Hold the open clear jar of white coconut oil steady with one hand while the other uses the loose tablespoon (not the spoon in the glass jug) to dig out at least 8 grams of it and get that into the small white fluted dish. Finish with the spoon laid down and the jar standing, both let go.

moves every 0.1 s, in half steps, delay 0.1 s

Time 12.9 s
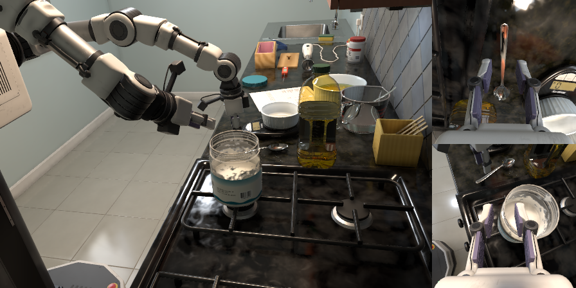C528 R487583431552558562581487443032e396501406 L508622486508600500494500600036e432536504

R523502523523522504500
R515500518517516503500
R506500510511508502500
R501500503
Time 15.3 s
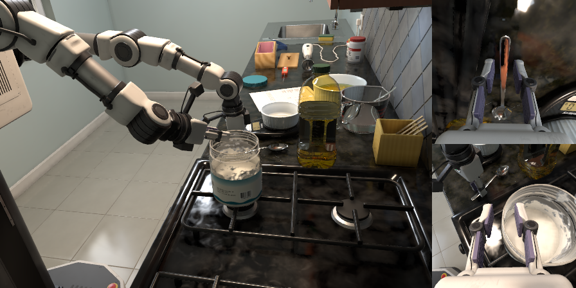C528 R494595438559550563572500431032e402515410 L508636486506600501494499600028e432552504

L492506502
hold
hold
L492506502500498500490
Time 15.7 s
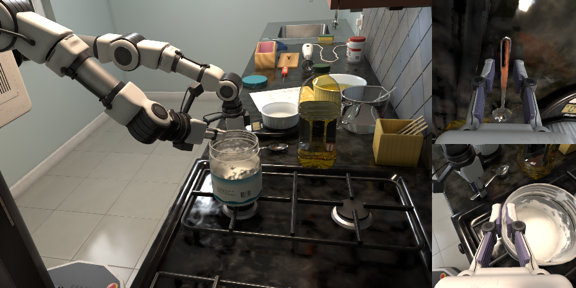C528 R494595438560550562572500431005e402515410 L508636486507600501494500600028e432554504

L492506502500498500490
L492506502500500500490
L492506502500500500481
hold
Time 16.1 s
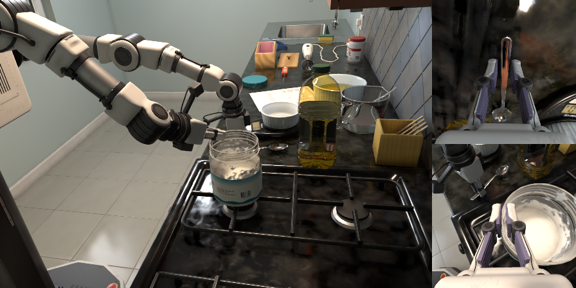C528 R494595438560550563572500431006e402515409 L508636485507600501494500600019e432555504

hold
hold
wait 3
L491488504
L492470502
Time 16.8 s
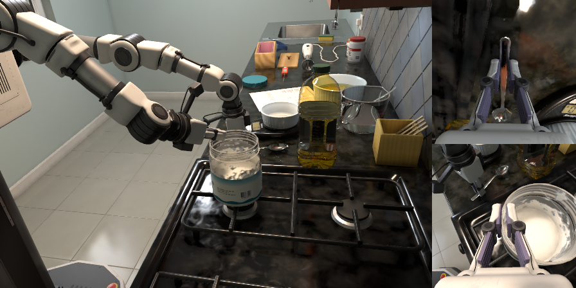C528 R494595438560550562572500431006e402515409 L508636485507600500493500600012e432555504

L494444499498498499500
L492430493496494500500
L494424483490486501500
L496430472483480501500
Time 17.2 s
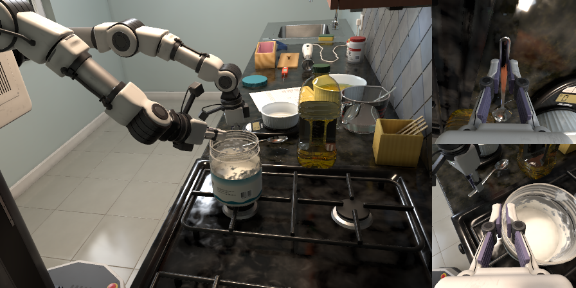C528 R494595438560550563572500431006e402515409 L508627485507600499492501600012e433542504

L497436461478474501500
L498440457477472500500
L498440457476470502500
L498440457474470501500
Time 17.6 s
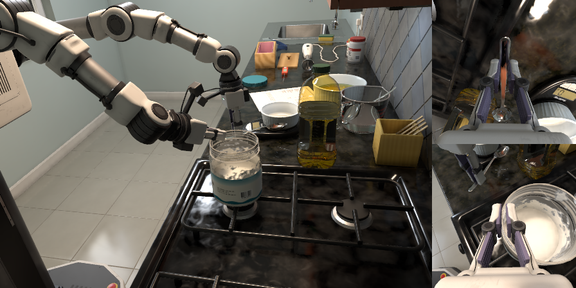C528 R494595438560550563572500431006e402515409 L508614478508599487475514596012e432532504

L498442457475470504500
L500442456474470505500
L500442456474470505500
L498442457474470505500
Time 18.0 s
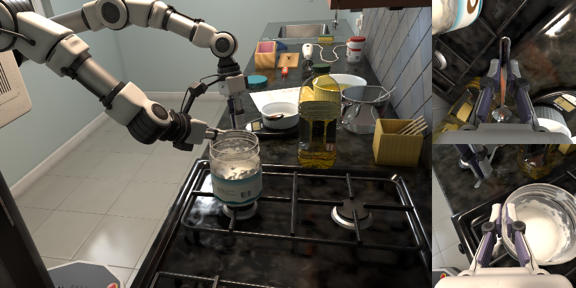C528 R494595438560550563572500431006e402515409 L508602468510595472454529584012e430524503

L498442457475470506500
L499444458474472508500
L498446457473472510500
L498446457473472510500
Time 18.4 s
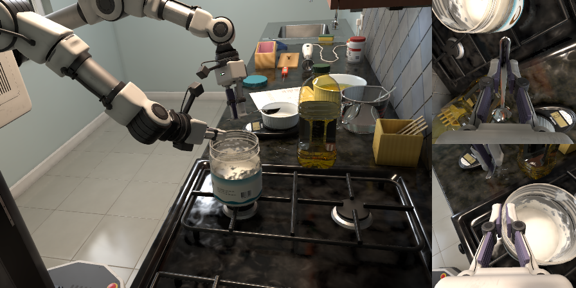C528 R494595438560550563572500431006e402515409 L509591459513590458436540566012e428518503

L499446458473472510500
L499446458473472510500
L499448458475474511500
L498450457474474513500
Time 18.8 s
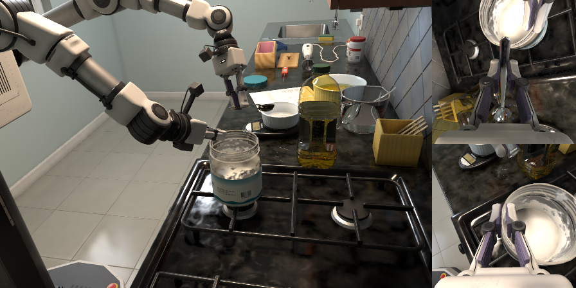C528 R494595438560550563572500431006e402515409 L509580450517582445422545543012e426513502

L498452457473474514500
L499452458473474514500
L499454458473476514500
L499456458475476515500
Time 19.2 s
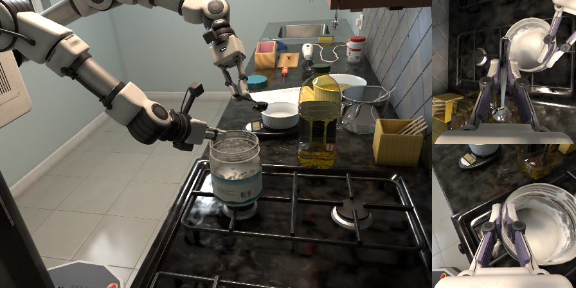C528 R494595438560550563572500431006e402515409 L510570441520572434411542518012e425511500

L499458458475476515500
L498460460474476517500
L498462460472478516500
L497462459471478518500
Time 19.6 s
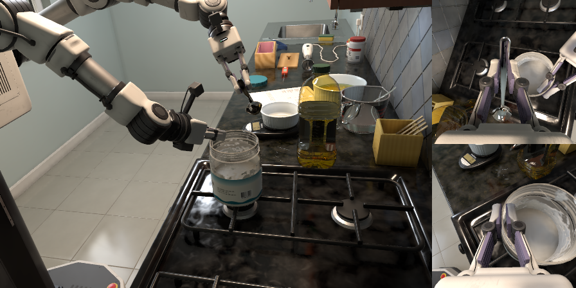C528 R494595438560550563572500431006e402515409 L510561432525562426405532496012e423509497

L498466460473478519500
L498468460473480519500
L498472460473482519500
L497472461475482518500
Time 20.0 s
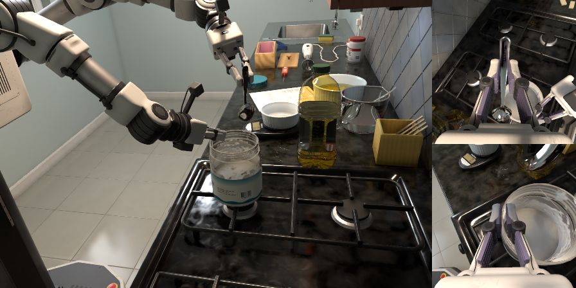C528 R494595438560550563572500431005e402515409 L511554423529551419404516476012e422509494

L498478468479484516500
L497484477484488511500
L497492489
L497496498497498501500
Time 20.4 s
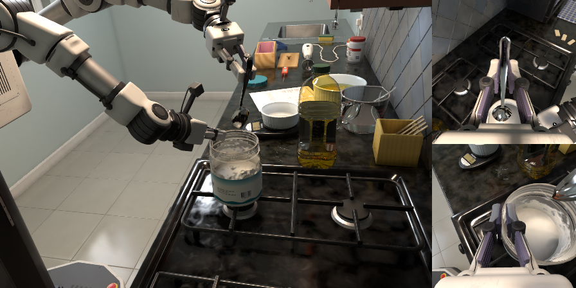C528 R494595438560550563572500431005e402515409 L511550416533542415407501464012e421510491

hold
L494498503
hold
hold
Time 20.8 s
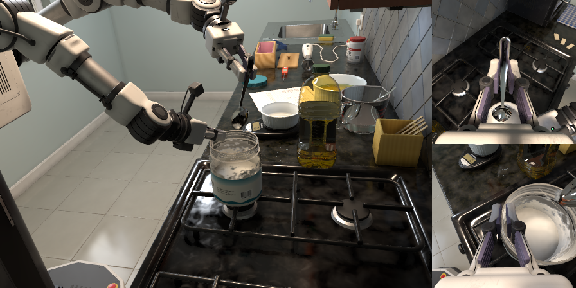C528 R494595438560550563572500431005e402515409 L512550415534541415407500463012e421510491

L495518504496500500500
L493540508490500497500
L493564512485500494500
L492578514483500493500
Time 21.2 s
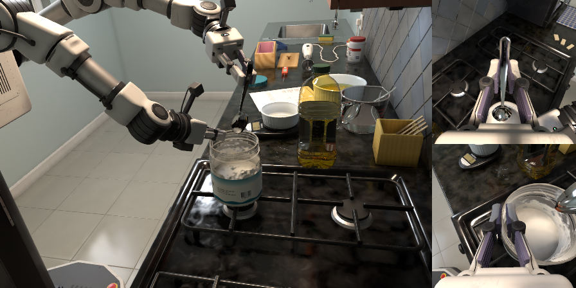C528 R494595438560550563572500431005e402515410 L511554416534538414407499463012e421511491

L492586509483500493500
L494582506487500495500
L495570504490500497500
L494560506
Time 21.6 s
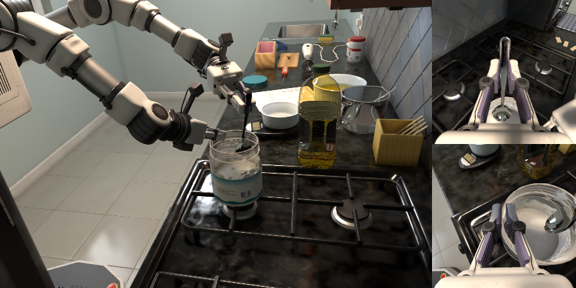C528 R494595438560550563572500431005e402515409 L511570418535526410407500463012e425520492

L493548508
L493540508
L491534507508500502500
L492528505515500506500
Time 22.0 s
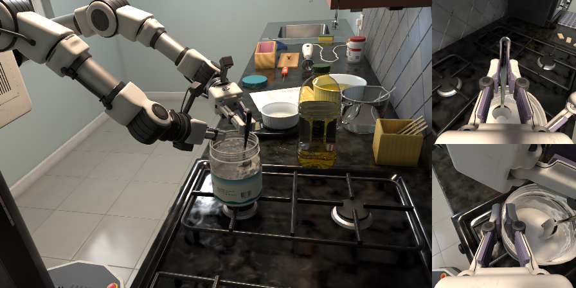C528 R494595438560550563572500431005e402515409 L510582419536524410407500463012e427527492

L494522503524500510500
L495518504532500512500
L496506502532500512500
L497496501531500511500
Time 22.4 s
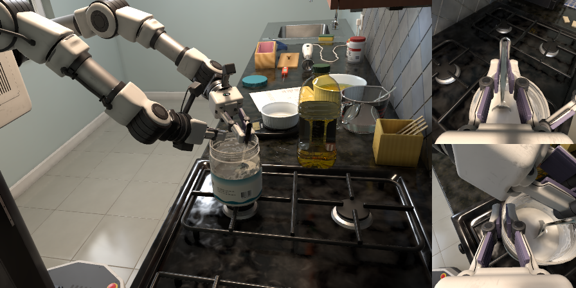C528 R494595438560550563572500431005e402515410 L510587419533540415407500464012e426527491

L499488495524500510500
L499480490521498508500
L500470488518498506500
L502460489514500504500
